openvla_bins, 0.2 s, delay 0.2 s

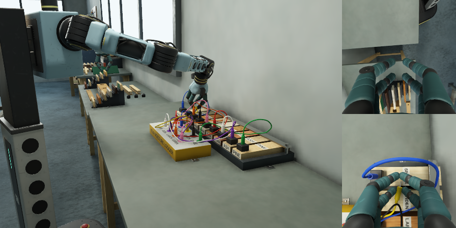R 115 -47 1392, -13 76 64, 94 -11 32, 0, tips 19 -5 131, 19 8 130, -19 13 132, -19 -12 132. L -388 -262 1674, 4 98 19, -97 8 -25, 14, tips 19 15 131, 19 -15 131, -19 -15 131, -19 15 131. Base. Camera 419, -2 -96 -27

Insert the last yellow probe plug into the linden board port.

128 121 126 128 128 128 0 128 128 128 128 128 128 128 128 128 128 128 128 128 128 128 128 128 128 31 128 128 128 128 128 128 128 128 128 128 128 128 128 128 128
